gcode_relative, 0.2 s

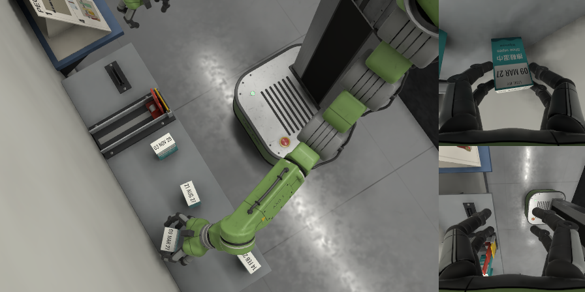R 447 -296 166, -3 0 -100, -100 0 3, 69, tips 18 -43 147, 18 43 147, -18 43 147, -18 -43 147. L 705 264 79, 59 -31 -74, 62 77 18, 58, tips 18 36 147, 18 -39 146, -18 -36 146, -18 38 146. Base. Camera 603 334 1343, -11 -17 -98, -85 52 0

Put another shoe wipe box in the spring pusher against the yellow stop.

T1 G91 G1 X0.0 Y0.0 Z0.0 A0.0 B0.0 C0.0 S70.0
T2 G91 G1 X0.1 Y0.3 Z1.3 A0.0 B0.0 C0.0 S40.8
T2 M100 (thumb) 0.0 -12.3 -3.4
T2 M100 (index) 0.0 19.7 -5.3
T2 M100 (middle) 0.0 18.7 -5.4
T2 M100 (ring) 0.0 -19.2 -5.3
